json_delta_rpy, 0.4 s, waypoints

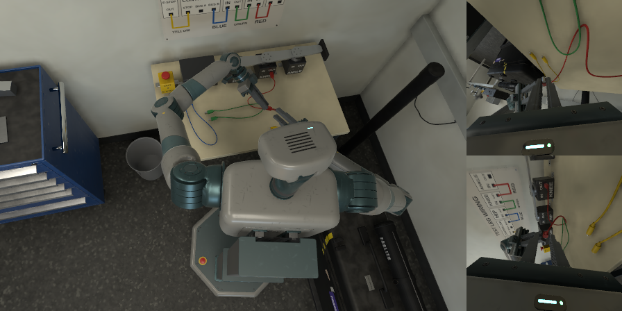R 522 -104 133, 75 62 -23, -37 10 -93, 28. L 564 -47 129, -39 -67 -63, 91 -19 -36, 12. Base. Camera -160 185 1395, 35 -7 -93, 2 -100 8

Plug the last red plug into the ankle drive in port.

{"right": {"position": {"x": 30.5, "y": 25.2, "z": -9.5}, "rotation": {"roll": 0.9, "pitch": -0.4, "yaw": 0.0}}, "left": {"position": {"x": 0.8, "y": -0.5, "z": 6.5}, "rotation": {"roll": 0.4, "pitch": 1.0, "yaw": -3.9}, "grip": 0.00}, "base": {"forward": 0.1, "left": 0.0, "turn_left": 0.0}}
